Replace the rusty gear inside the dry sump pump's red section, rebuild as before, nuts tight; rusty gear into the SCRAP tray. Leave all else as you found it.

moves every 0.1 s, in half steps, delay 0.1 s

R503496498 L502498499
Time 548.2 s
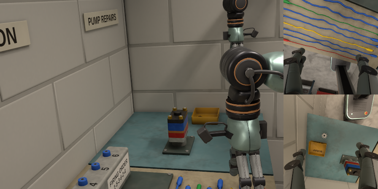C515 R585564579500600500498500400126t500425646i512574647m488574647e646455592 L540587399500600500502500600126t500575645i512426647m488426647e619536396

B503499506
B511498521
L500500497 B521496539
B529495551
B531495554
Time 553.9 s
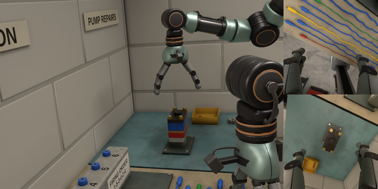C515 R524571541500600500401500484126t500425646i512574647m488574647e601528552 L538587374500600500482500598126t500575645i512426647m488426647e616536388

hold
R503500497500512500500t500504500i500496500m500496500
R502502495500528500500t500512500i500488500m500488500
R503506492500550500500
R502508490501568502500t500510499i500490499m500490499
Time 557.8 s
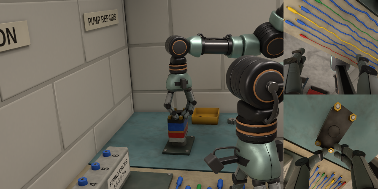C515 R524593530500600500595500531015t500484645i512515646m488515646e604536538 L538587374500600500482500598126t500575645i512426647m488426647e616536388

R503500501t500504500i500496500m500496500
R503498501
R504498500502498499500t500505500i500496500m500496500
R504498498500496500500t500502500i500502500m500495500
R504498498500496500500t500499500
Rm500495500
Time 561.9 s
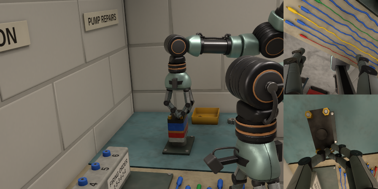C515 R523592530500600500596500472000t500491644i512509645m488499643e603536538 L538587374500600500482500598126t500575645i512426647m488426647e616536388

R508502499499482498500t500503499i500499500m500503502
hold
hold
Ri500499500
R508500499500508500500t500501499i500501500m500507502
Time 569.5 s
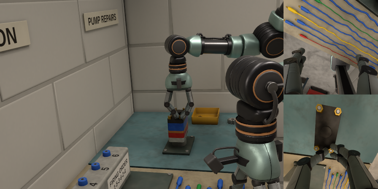C515 R524592530500600499599500490003t500486646i512507647m488505646e604536538 L538587374500600500482500598126t500575645i512426647m488426647e616536388

R502494499503594501500t500497500i500505500m500504500
R502496499500608500500t500496500i500509500m500508500
R502498499500612500500t500496499
R503498501500614500500t500498500
R503498501501612502500t500501500i500502500
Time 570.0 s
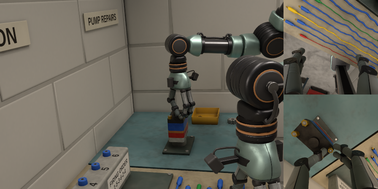C515 R524592530500600500552500415016t500481645i512515647m488514646e604536538 L538587374500600500482500598126t500575645i512426647m488426647e616536388

R503496501501616502500
R504498498500616500500
R504498498500612500500
R502498499500614500500m500501501
R502498499500616500500
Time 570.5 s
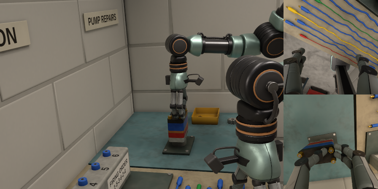C515 R525592530500600500451500413016t500483646i512516647m488515646e604536538 L538587374500600500482500598126t500575645i512426647m488426647e616536388

R502498499500614500500
R504496498501616502500
R504496498501614502500
R504498498500612500500
R502498499500614500500
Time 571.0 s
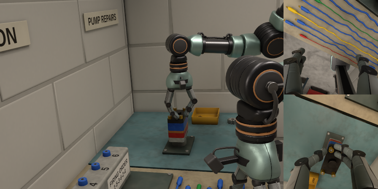C515 R525592530500600500400500501017t500483646i512516647m488516647e604536538 L538587374500600500482500598126t500575645i512426647m488426647e616536388

R502498499500614500500
R502498499500614500500
R502498499500616500500
R502498499501614502500
R502498499501614502500
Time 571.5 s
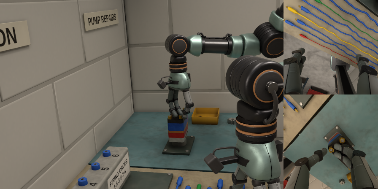C515 R524592530500600500452500588017t500483646i512516647m488516647e604536538 L538587374500600500482500598126t500575645i512426647m488426647e616536388

R502498499500614500500
R502498499500614500500
R502498499500604500500
R502498499500588500500
R502500499500556500500
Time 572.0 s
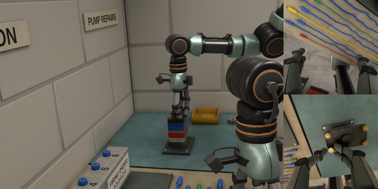C515 R524592530500600500549500587017t500483646i512516647m488516647e604536538 L538587374500600500482500598126t500575645i512426647m488426647e616536388

R502502499500528500500
R502502499500512500500
hold
hold
Rt500504500i500496500m500495500
Rt500505500i500495500m500494500
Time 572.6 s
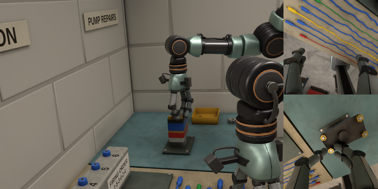C515 R524593530500600500565500576017t500483646i512516647m488516647e604536538 L538587374500600500482500598126t500575645i512426647m488426647e616536388

Rt500505500i500495500m500494500
Rt500505500i500495500m500494500
R502498499500498500500t500500499i500495500m500494500
R503498501500490500500i500494500m500494500
R504498500501462502500t500502499i500496499m500498499
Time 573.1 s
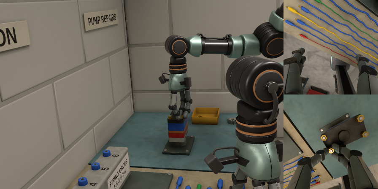C515 R524592530500600500565500576005t500487646i512510647m488508647e604536538 L538587374500600500482500598126t500575645i512426647m488426647e616536388

R504498498501430502500t500508498i500497498m500496498
R502498499500404500500t500513496i500494497m500494497
R502498499500392500500t500511496i500494497
R504498500500386500500t500510496i500493497m500494497
R503498501500384500500t500511495i500492496m500493496
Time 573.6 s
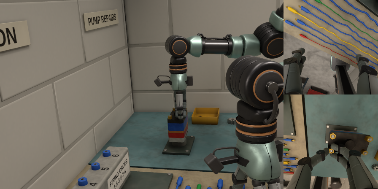C515 R524593530500600500503500600001t500489645i512508647m488506647e604536538 L538587374500600500482500598126t500575645i512426647m488426647e616536388

R503498501500384500500m500492496
R503498501500386500500t500513494i500491496m500492496
R503496501500386500500
R503496501500384500500
R500498500500386500500
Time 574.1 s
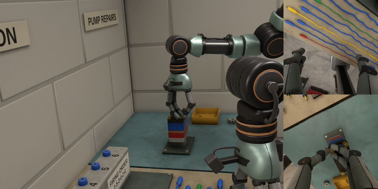C515 R525593530500600500409500541000t500489645i512508646m488505646e604536538 L538587374500600500482500598126t500575645i512426647m488426647e616536388

R500496500500384500500
R502496499498384501500
R501498497498386501500
R501498497500386500500
R501496497500386500500
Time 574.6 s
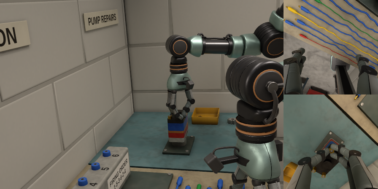C515 R525593531500600500415500448000t500489645i512508646m488505646e604536538 L538587374500600500482500598126t500575645i512426647m488426647e616536388

R501496497500386500500
R503498497500386500500
R503496497500384500500
R503496497500384500500
R503498497500386500500
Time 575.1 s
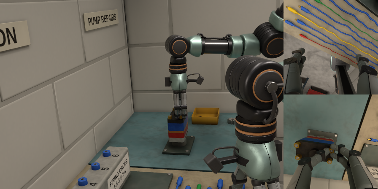C515 R524592531500600500515500401000t500489645i512508646m488505646e604536538 L538587374500600500482500598126t500575645i512426647m488426647e616536388

R505498496500386500500
R505496496500382500500
R505498496500384500500
R506498498500398500500
R506496498500412500500
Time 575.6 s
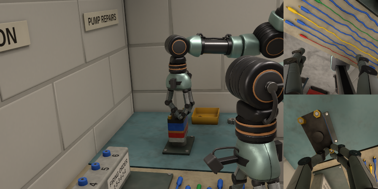C515 R524592530500600500589500455000t500489645i512508646m488505646e604536538 L538587374500600500482500598126t500575645i512426647m488426647e616536388

R506498498502448499500
hold
hold
hold
R506496499t500507497i500496498m500497498
R506494499499508498500t500499500i500499500m500499500
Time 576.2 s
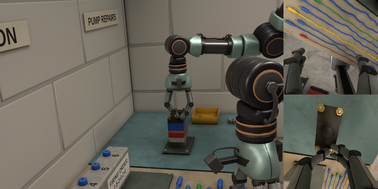C515 R524592530500600500600500496000t500489645i512508646m488505646e604536538 L538587374500600500482500598126t500575645i512426647m488426647e616536388

R506494499500538500500t500499500i500502500m500501500
R504494500500572500500t500498500i500503500m500503500
R504494500500596500500t500497500i500504500m500504500
R503496501500608500500t500496499i500506500m500509500
R503498501500612500500t500496499i500506500m500508500
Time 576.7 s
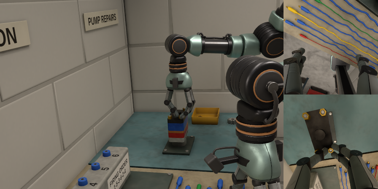C515 R524592530500600500587500452008t500485646i512511646m488508646e604536538 L538587374500600500482500598126t500575645i512426647m488426647e616536388

R502498499500614500500i500504500
R502498499500614500500t500501500m500502500
R504498498500612500500
R504498500500616500500
R504498500500614500500
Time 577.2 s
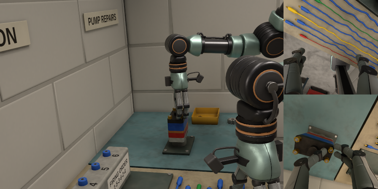C515 R524592530500600500501500400016t500482645i512516646m488516646e604536538 L538587374500600500482500598126t500575645i512426647m488426647e616536388

R502498499500612500500
R502498499500612500500
R504498498500612500500
R504496498500614500500
R504496498502614499500
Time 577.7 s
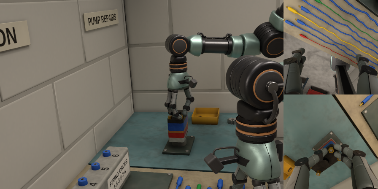C515 R525592530500600500413500451016t500483645i512516646m488516646e604536538 L538587374500600500482500598126t500575645i512426647m488426647e616536388

R502498499502614499500
R501498497500614500500
R501498497501614502500
R502498499501614502500
R502498499500616500500
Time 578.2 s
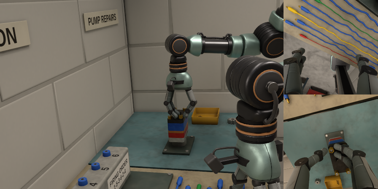C515 R524592530500600500414500551016t500483645i512516646m488516646e604536538 L538587374500600500482500598126t500575645i512426647m488426647e616536388

R502498499500612500500
R502498499500616500500
R502498499501612502500
R502496499501614502500
R502496499500602500500
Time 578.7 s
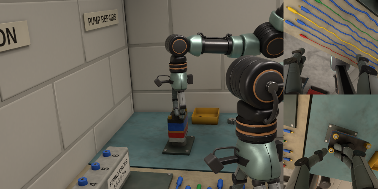C515 R524592530500600500504500600016t500483645i512516646m488516646e604536538 L538587374500600500482500598126t500575645i512426647m488426647e616536388

R503498501500588500500
R503500501500558500500
R502502499500530500500
R502502499
R502500499500502500500
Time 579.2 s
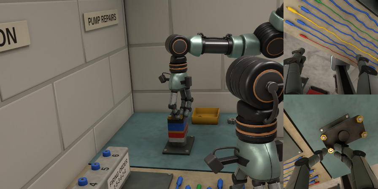C515 R524592530500600500565500576016t500483645i512516646m488516646e604536538 L538587374500600500482500598126t500575645i512426647m488426647e616536388

hold
hold
R502496499500498500500t500504500i500496500m500497500
R502496499500496500500m500496500
R502498499500494500500t500504500i500496500m500496500
Ri500496500m500496500
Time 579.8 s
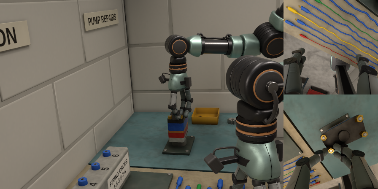C515 R524592530500600500565500576011t500486645i512513646m488514646e604536538 L538587374500600500482500598126t500575645i512426647m488426647e616536388

R504498500500496500500t500499500i500496500m500496500
R504498500500490500500i500495500m500496500
R503498501500462500500i500495500m500495500
R502498499500430500500i500501500m500495500
R504498498501406502500t500503499i500499499m500500499
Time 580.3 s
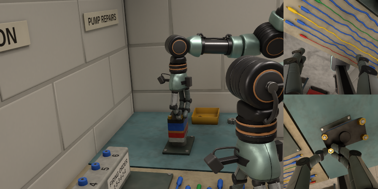C515 R524592530500600500553500585006t500485646i512508647m488508646e604536538 L538587374500600500482500598126t500575645i512426647m488426647e616536388

R504498498501392502500t500506498i500496498m500499499
R502496499500388500500t500510496i500492497m500497498
R502496499499386498500t500511496i500490496m500494498
R502496499500384500500t500511495i500489495m500494497
R502496499498388501500t500511495i500489495
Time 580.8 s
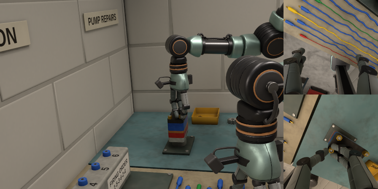C515 R525592530501600500459500591002t500488645i512509647m488505645e604536538 L538587374500600500482500598126t500575645i512426647m488426647e616536388

R503496501498384501500t500511495i500489495m500494497
R502496499500386500500m500494498
R502496499500386500500
R502496499500386500500
R502496499500386500500
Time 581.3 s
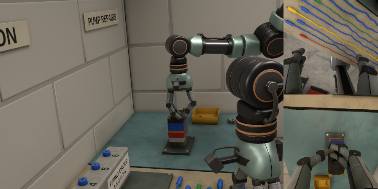C515 R525592530500600500400500508001t500488645i512508646m488505645e604536538 L538587374500600500482500598126t500575645i512426647m488426647e616536388

R502496499500384500500t500510496i500490496m500496498
R501496497500384500500t500511496i500489496m500495498
R503496497500386500500
R504496498500386500500t500511495
R504498498500386500500
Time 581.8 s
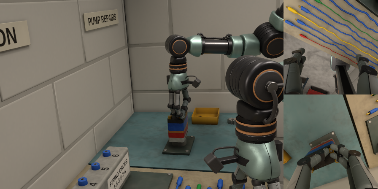C515 R524592531500600500445500417001t500488645i512507646m488505645e604536538 L538587374500600500482500598126t500575645i512426647m488426647e616536388

R504498498500388500500
R503496497500384500500t500510496i500491496m500496498
R504496498500384500500t500511495i500490495m500495498
R504498498500386500500
R504498498500386500500
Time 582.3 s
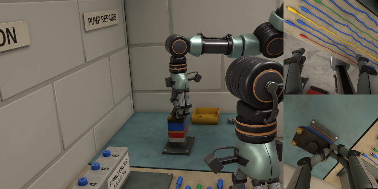C515 R524592530500600500546500411001t500488645i512507647m488505645e604536538 L538587374500600500482500598126t500575645i512426647m488426647e616536388

R504496498502384499500
R504496498502396499500
R504498498500412500500
R504498498500450500500
R504496500500480500500t500509496i500491496m500497498
